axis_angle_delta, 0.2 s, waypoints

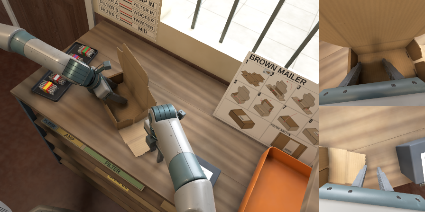R 613 -27 16, 0 -3 -100, -9 -100 3, 38. L 645 284 19, 57 -6 -82, -10 -100 0, 79. Base. Camera 334 -271 888, 40 39 -83, 79 -60 10

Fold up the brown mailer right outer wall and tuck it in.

right position: 0.2 1.1 2.4; rotation: 0.87 -0.41 0.27 0.3; gripper: 4.0
left position: 0.2 0.1 -1.1; rotation: -0.48 0.87 -0.03 0.8; gripper: 8.0
